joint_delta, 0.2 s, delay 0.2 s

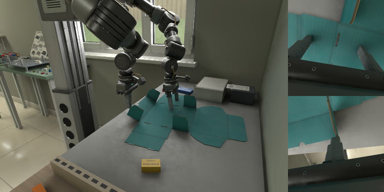R joints 58 15 -111 108 -71 -38 6, 297 -112 879, -1 1 -100, -7 -100 -1, 0. L joints 58 11 -109 74 -50 -31 -35, 468 104 816, 16 -1 -99, -6 -100 0, 110. Torso joints 945. Base. Camera 625 -751 1224, -34 86 -39, 94 35 -3

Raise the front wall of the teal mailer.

R539512533430516569412500 L490498487490530491478501 T499 B500500500
